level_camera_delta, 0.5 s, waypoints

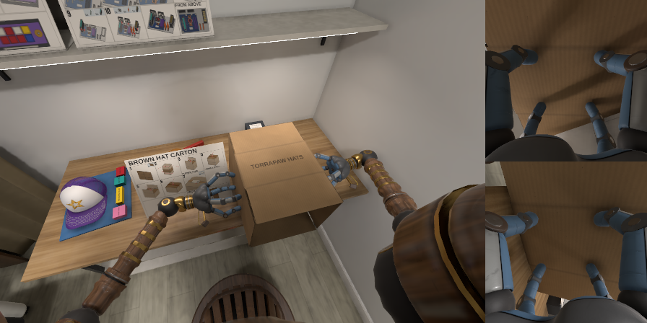R 330 753 504, -95 20 -24, -32 -69 65, 129, tips 0 -75 179, 74 0 179, -1 74 179, -75 0 179. L -36 732 410, 97 1 25, 17 71 -68, 130, tips 0 75 179, 75 0 179, 0 -75 179, -73 -1 178. Base. Camera 876, 0 78 62, 100 0 0

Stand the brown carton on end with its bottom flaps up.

R482482495494499523501t500499500i501500499m500501500r500500500 L507507502500500500501t500500499i500500500m500500500r497502501 B500500500
